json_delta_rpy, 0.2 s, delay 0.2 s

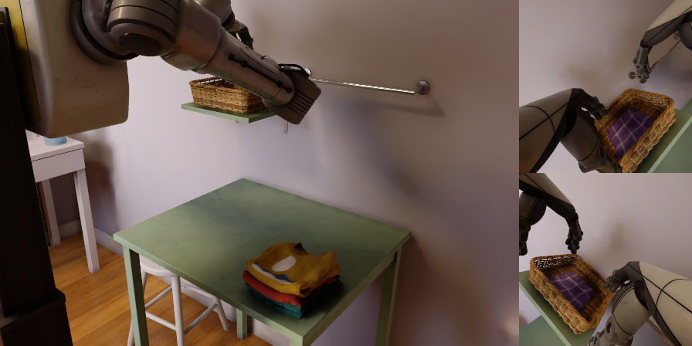R 622 71 499, 27 11 -96, 92 27 29, 86, tips 10 0 134, 25 102 135, 7 102 135, -12 103 132. L 631 240 502, 27 -10 -96, -92 27 -29, 85, tips 10 0 134, 25 -101 136, 7 -101 136, -11 -102 132. Base. Camera -352 -831 662, 72 59 -36, 64 -77 0

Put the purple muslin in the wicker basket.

{"right": {"position": {"x": -14.0, "y": -23.4, "z": -9.1}, "rotation": {"roll": 0.4, "pitch": 0.9, "yaw": -2.2}, "grip": 1.00, "index": {"index_x": 0.0, "index_y": 2.1, "index_z": 0.0}, "middle": {"middle_x": 0.0, "middle_y": 1.0, "middle_z": 0.1}}, "left": {"position": {"x": -11.4, "y": 0.0, "z": -1.6}, "rotation": {"roll": -0.9, "pitch": -0.3, "yaw": 0.1}, "grip": 1.00, "thumb": {"thumb_x": 0.2, "thumb_y": 1.2, "thumb_z": -0.1}, "index": {"index_x": 0.1, "index_y": -2.5, "index_z": -0.5}, "middle": {"middle_x": -0.5, "middle_y": -1.0, "middle_z": 0.4}, "ring": {"ring_x": 0.0, "ring_y": -1.7, "ring_z": 0.0}}}
